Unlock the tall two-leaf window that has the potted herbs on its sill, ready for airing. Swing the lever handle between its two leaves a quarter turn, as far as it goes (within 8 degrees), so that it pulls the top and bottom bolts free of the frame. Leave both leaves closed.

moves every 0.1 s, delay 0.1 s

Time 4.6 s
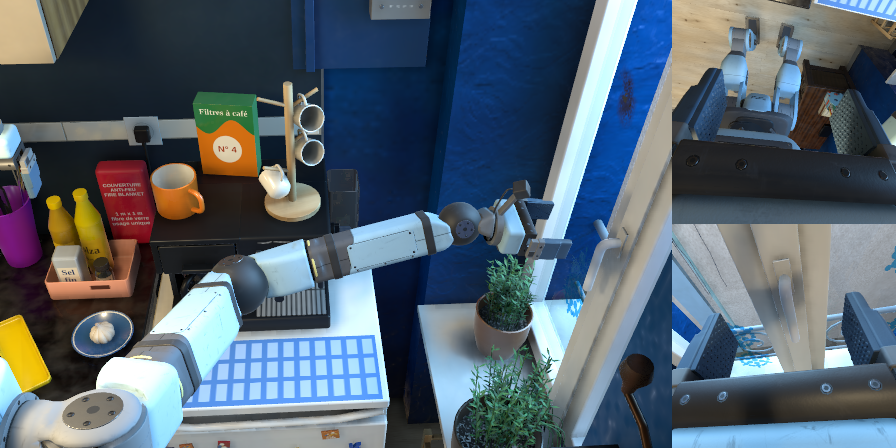C542 R601704475599511506506500400094e459714449 L365675463500600500600500506094e269641438

hold
R501501500500500500460
R506508501500500501500
R511517501
R518528501500500502500
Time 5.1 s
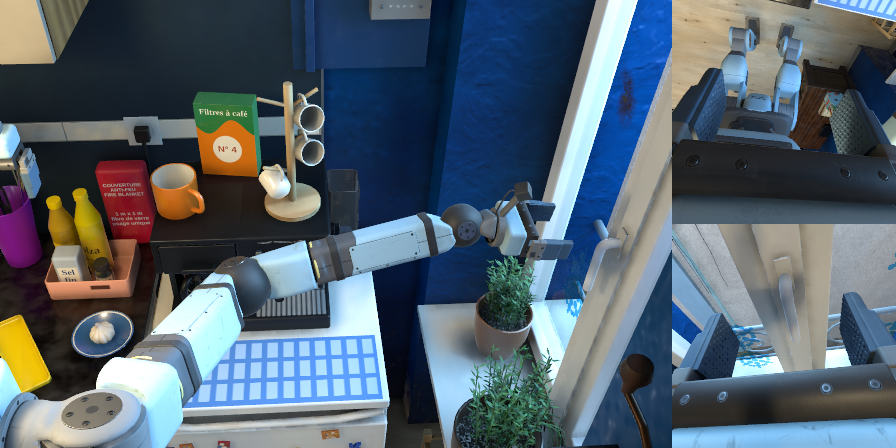C542 R604707476599511506506500400069e462716448 L365675463500600500600500506094e269641438

R524536503500500502500
R527537503500500502500
R529535503500500502500
R530530503500499502500
R530525502500499503500
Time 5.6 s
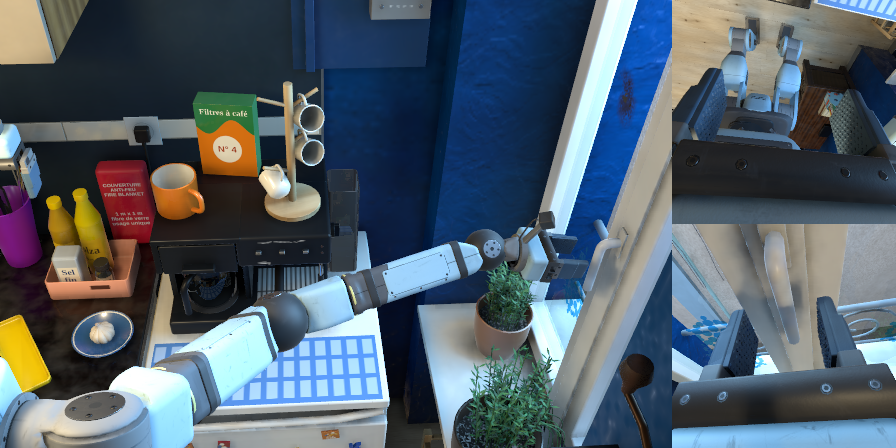C542 R619726477599515506506500400054e481725435 L365676463500600500600500506094e269641438

R528517502
R523511502500500501460
R516506501500500501460
R510502501500499501460
R504500501500499500460
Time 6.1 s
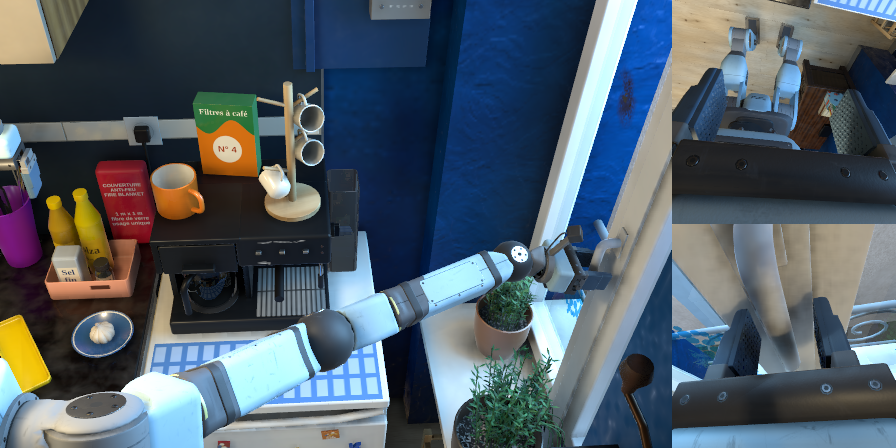C542 R630732478598518506506500400027e497721426 L365675463500600500600500506094e269641438

R501500501500500500473
hold
hold
hold
hold
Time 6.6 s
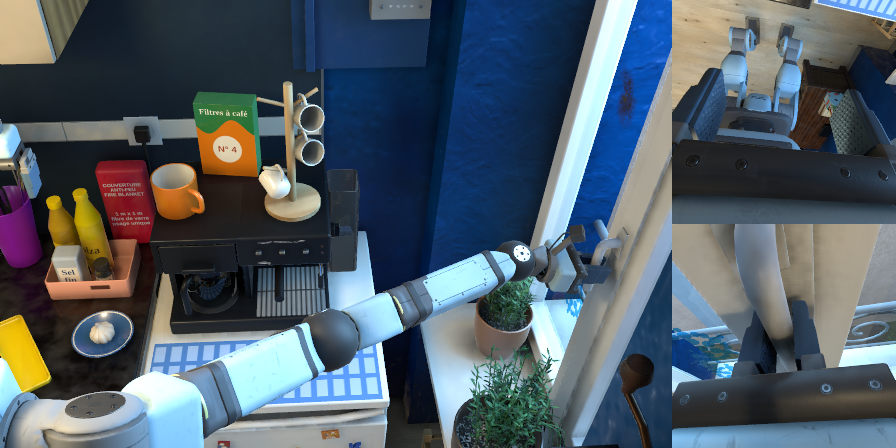C542 R630732478598517506506500400018e498721425 L365675463500600500600500506094e269641438

R500500497496500500500
R501499493490500499500
R501499488481500499500
R502497483472500498500
R501494479465500498500
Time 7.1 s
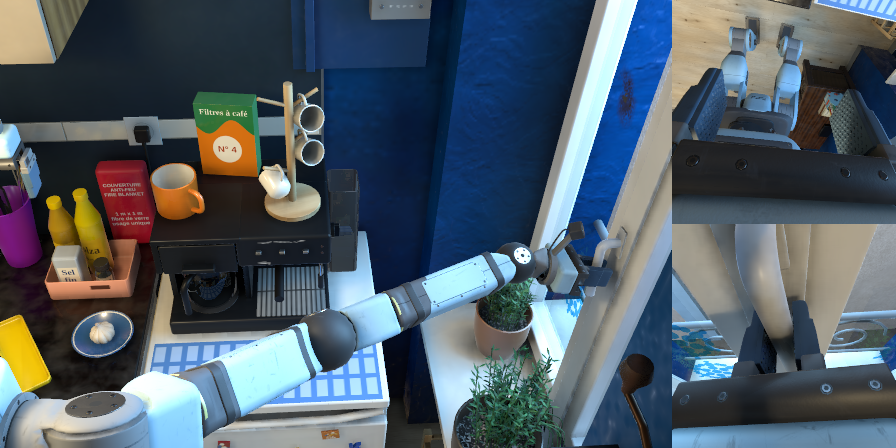C542 R630731474599517502506476403018e496722426 L365676463500600500600500506094e269641438

R502490478461500497500
R501486479459500497500
R501483481459500497500
R501481484459500497500
R501479487460501497500
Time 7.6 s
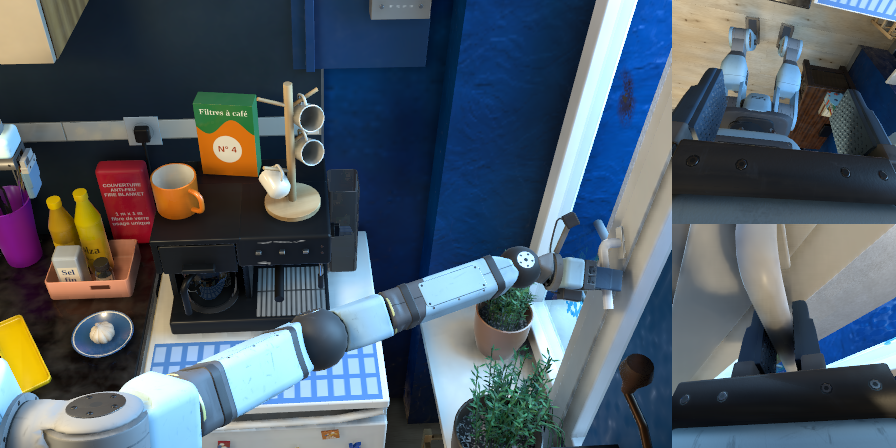C542 R631724464599511492505417445018e493723428 L365675463500600500600500506094e269641438

R501480491464500497500
R500481495468500497500
R500484497473500497500
R500487499478500498500
R500491500485500498500
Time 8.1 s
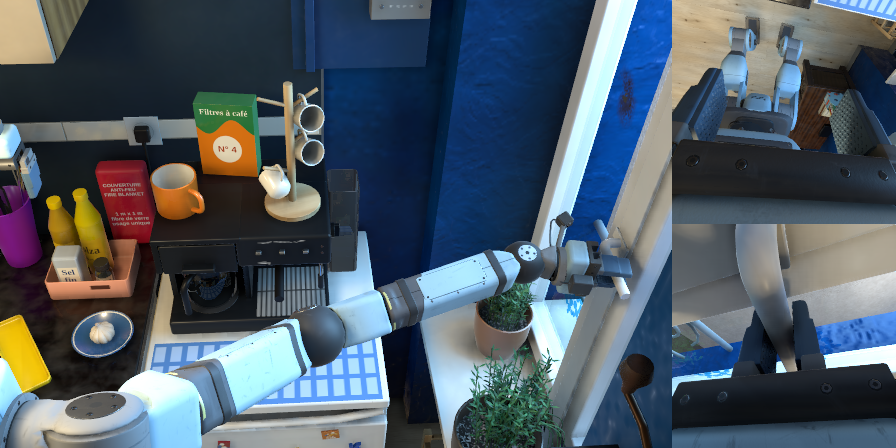C542 R631715461599502489501400495018e492722429 L365675463500600500600500506094e269641438

R500494501490500499526
R500498501496500499500
R500501501501500499500
hold
hold
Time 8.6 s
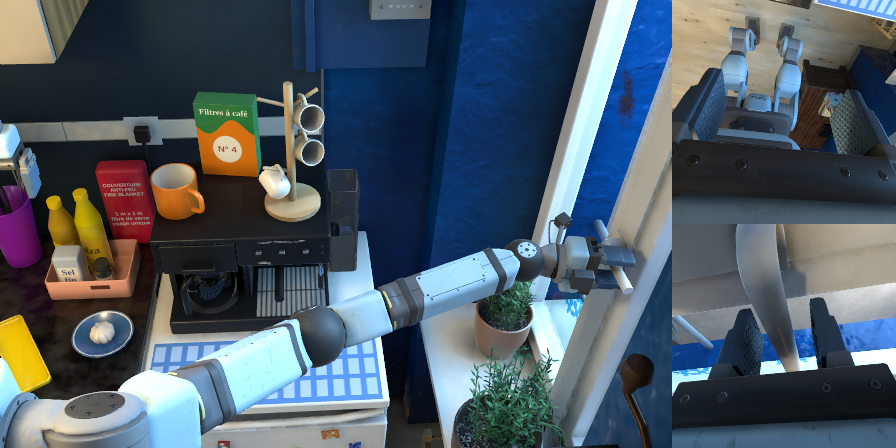C542 R631714461599500489500400501044e493723429 L365675463500600500600500506094e269641438

hold
hold
hold
hold
R490500501500500500540
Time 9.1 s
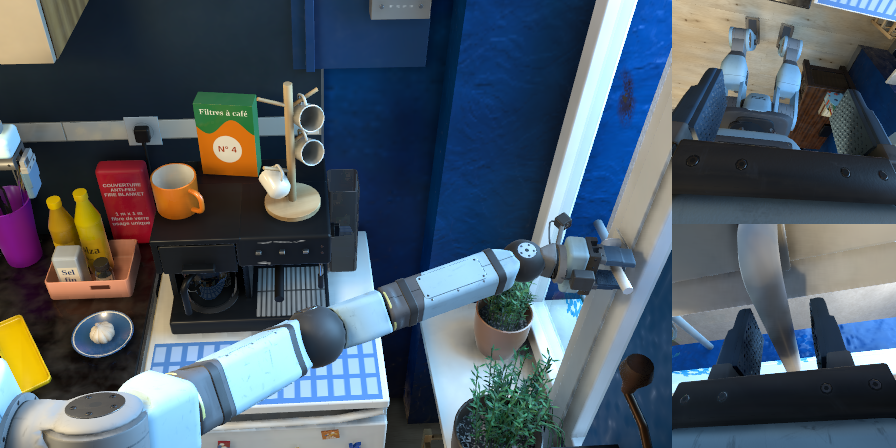C542 R631714461599499489500400501044e493723428 L365676463500600500600500506094e269641438

R479500502500500500540
R464500505500500500540
R452500506500500500540
R447500506500500500529
R451499505
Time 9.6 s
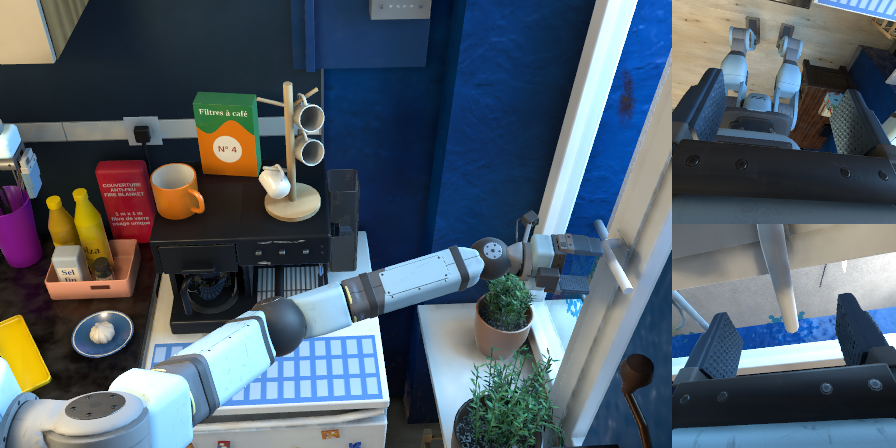C542 R610715463599500490500400501094e469728440 L365676463500600500600500506094e269641438

R463500504500501500500
R477501502
R490501501
hold
R500500500
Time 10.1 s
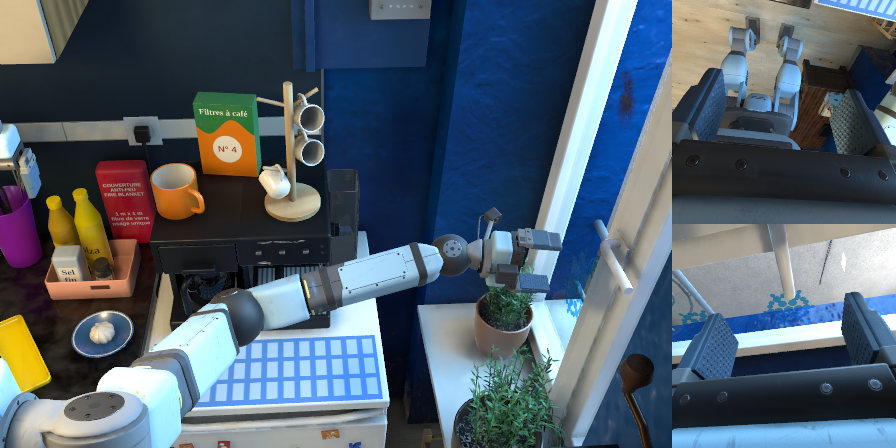C542 R599715464599500489500400501094e457729443 L365676463500600500600500506094e269641438

hold
hold
hold
hold
hold
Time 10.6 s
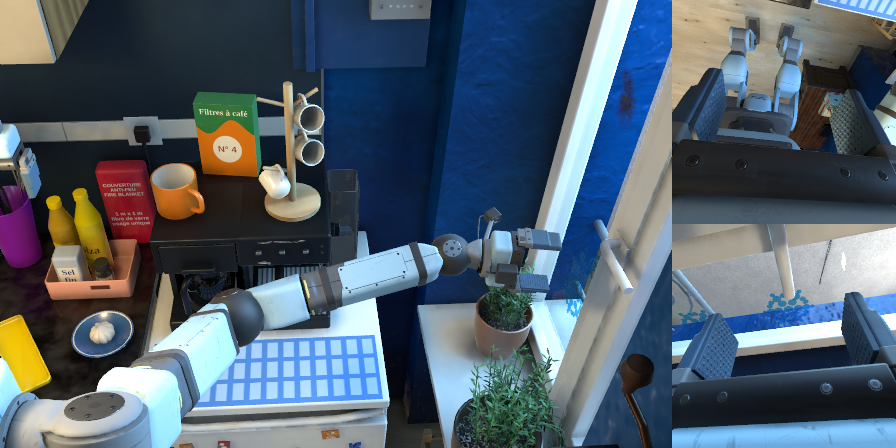C542 R599714464599500489500400501094e457729443 L365675463500600500600500506094e269641438

R500500500
hold
hold
hold
hold
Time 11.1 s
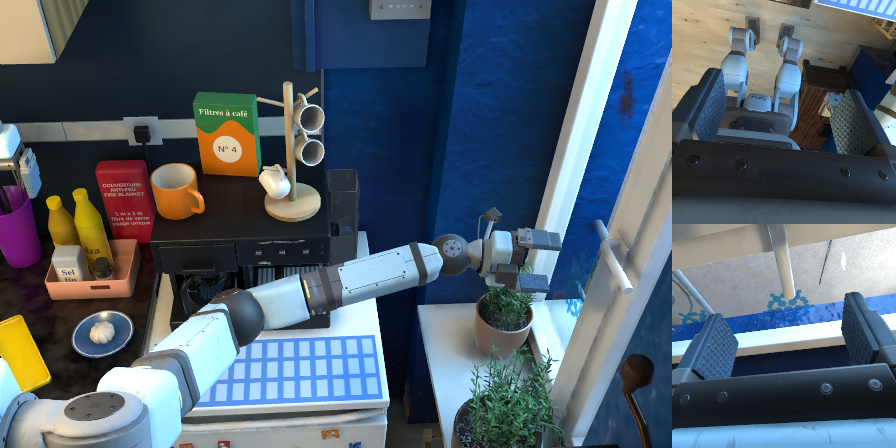C542 R599714464599500489500400501094e457729443 L365675463500600500600500506094e269641438

hold
hold
hold
hold
hold
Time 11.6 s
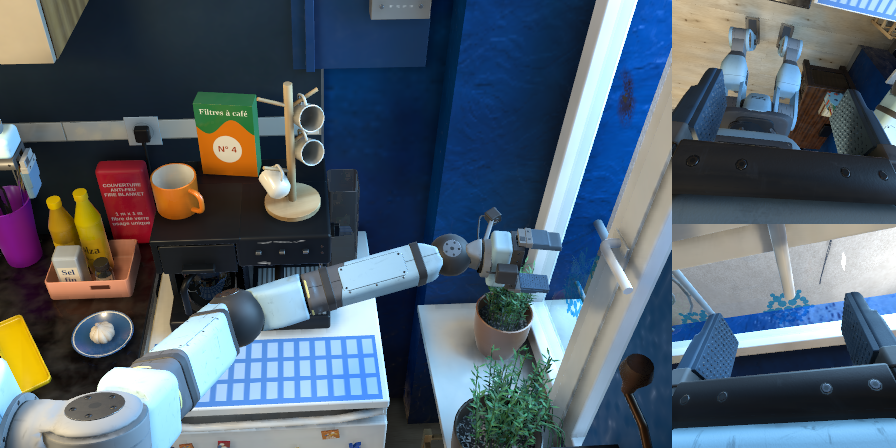C542 R599714464599500489500400501094e457729443 L365675463500600500600500506094e269641438

done
